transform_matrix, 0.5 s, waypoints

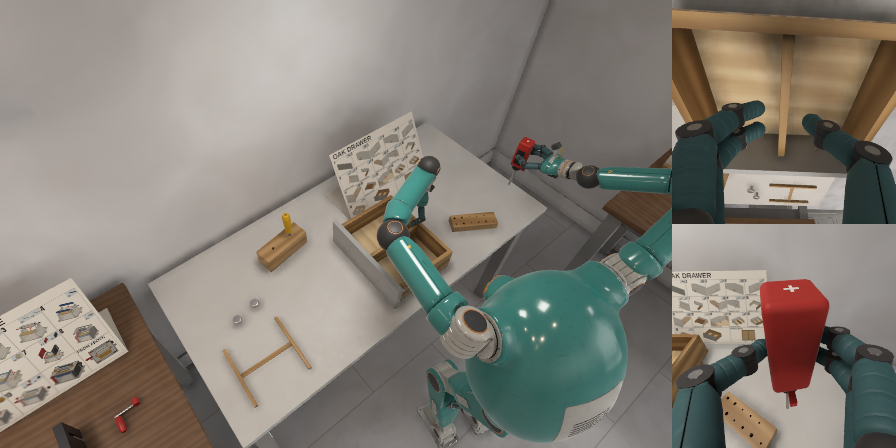R 546 -328 336, 92 25 -30, 27 -96 3, 34, tips 0 -21 142, 12 30 148, -12 31 148. L 557 97 174, -6 23 -97, -97 -25 0, 35, tips 0 26 145, 12 -26 146, -12 -26 146. Base. Camera -220 679 1403, 56 -22 -80, -38 -92 -2
right matrix: 0.285 0.274 0.919 0.546 0.113 -0.961 0.251 -0.328 0.952 0.032 -0.305 0.336; gripper: 0.034; thumb: 0.000 -0.021 0.142; index: 0.012 0.030 0.148; middle: -0.012 0.031 0.148
left matrix: 0.240 -0.969 -0.057 0.557 -0.942 -0.247 0.226 0.097 -0.233 -0.001 -0.973 0.174; gripper: 0.035; thumb: 0.000 0.026 0.145; index: 0.012 -0.026 0.146; middle: -0.012 -0.026 0.146
base: 0.000 0.000 0.000

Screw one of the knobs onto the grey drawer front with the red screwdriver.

right matrix: 0.286 0.274 0.918 0.547 0.115 -0.961 0.251 -0.327 0.951 0.034 -0.306 0.336; gripper: 0.019; thumb: 0.000 0.018 0.115; index: 0.012 -0.010 0.131; middle: -0.012 -0.009 0.133
left matrix: 0.240 -0.969 -0.056 0.558 -0.942 -0.246 0.227 0.099 -0.233 -0.001 -0.972 0.174; gripper: 0.036; thumb: 0.000 0.027 0.145; middle: -0.012 -0.027 0.146
base: 0.049 0.053 -0.004
